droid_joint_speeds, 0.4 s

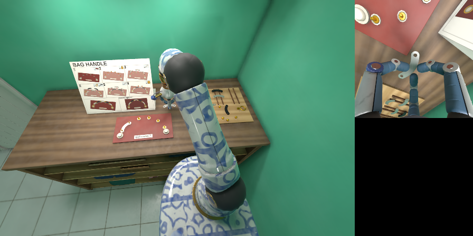R joints -27 40 -16 91 14 51 5, 552 138 67, 0 0 -100, 100 2 0, 18, tips 0 -19 133, 13 8 132, -14 8 132. Torso joints 518. Base. Head -6 56. Camera 11 144 710, 56 -6 -82, -10 -99 0

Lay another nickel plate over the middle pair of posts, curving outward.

[-0.41, 0.10, 0.03, -0.19, -0.03, 0.08, 0.51, 0.98, 0.000, 0.000, 0.000, 0.000, 0.000, 0.000, 0.000, 0.000, 0.000, 0.000, 0.000, 0.000, 0.000, 0.00, 0.00]
